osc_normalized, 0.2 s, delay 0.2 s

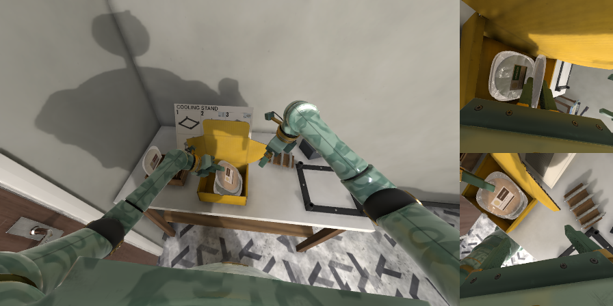R 507 -110 250, 14 19 -97, 82 -57 0, 110. L 501 91 128, 30 -70 -65, 0 -68 73, 15. Base. Head 6 49. Camera 104 8 702, 66 7 -75, 10 -99 0

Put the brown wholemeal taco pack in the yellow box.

[0.000, 0.000, 0.000, 0.000, 0.000, 0.000, -1.00, -0.003, -0.003, -0.020, 0.038, 0.004, 0.000, 0.01, 0.000, 0.000, 0.000, 0.000, 0.000]
